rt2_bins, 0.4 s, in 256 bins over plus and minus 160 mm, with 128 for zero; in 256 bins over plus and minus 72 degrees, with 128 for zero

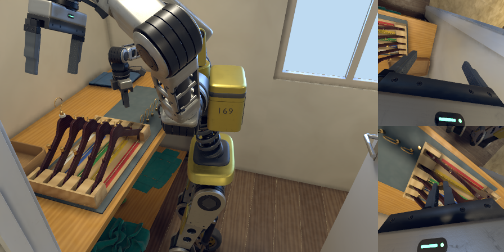R 339 -165 613, 0 0 -100, -57 82 0, 13. L 302 305 958, 19 35 -92, 12 92 38, 110. Base. Camera -26 798 1166, 8 -83 -56, -99 -10 0

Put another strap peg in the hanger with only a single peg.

0 157 208 148 128 128 142 255 128 128 128 128 128 128 0 128 128 128
